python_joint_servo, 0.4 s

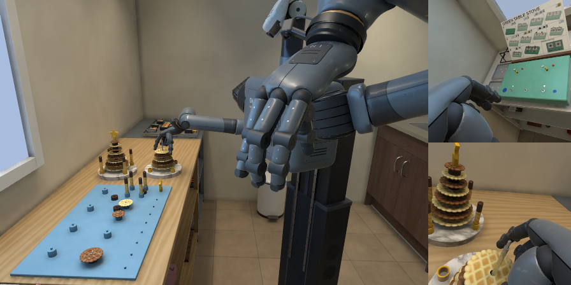R joints -42 34 39 115 39 -56 49, 281 -664 116, 29 14 -95, 43 -90 -1, 62, tips 16 -7 123, 28 99 125, 6 43 74, -13 40 66. L joints 80 139 -62 114 -71 72 -160, 393 441 476, 0 0 -100, -94 -34 0, 96, tips 17 13 122, 29 -106 123, 6 -107 125, -18 -107 121. Torso joints 740. Base. Camera 599 706 596, -38 -87 -30, -92 40 1
right.servo_j([-0.725, 0.599, 0.689, 2.000, 0.684, -0.986, 0.861])
right.gripper.move(0.062)
right.move_thumb(0.016, -0.007, 0.123)
right.move_index(0.028, 0.099, 0.125)
right.move_middle(0.006, 0.043, 0.074)
right.move_ring(-0.013, 0.040, 0.066)
left.servo_j([1.399, 2.432, -1.079, 1.986, -1.246, 1.250, -2.793])
left.gripper.move(0.096)
left.move_thumb(0.017, 0.013, 0.122)
left.move_index(0.029, -0.106, 0.123)
left.move_middle(0.006, -0.107, 0.125)
left.move_ring(-0.018, -0.107, 0.121)
torso.move(0.740)
base.move(0.000, 0.000, 0.000)

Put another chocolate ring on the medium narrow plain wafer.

right.servo_j([-0.764, 0.631, 0.739, 2.046, 0.735, -1.023, 0.880])
right.gripper.move(0.047)
right.move_thumb(0.017, 0.005, 0.123)
right.move_index(0.027, 0.087, 0.125)
right.move_middle(0.006, 0.043, 0.075)
right.move_ring(-0.013, 0.040, 0.067)
left.servo_j([1.400, 2.432, -1.077, 1.984, -1.245, 1.254, -2.795])
torso.move(0.739)
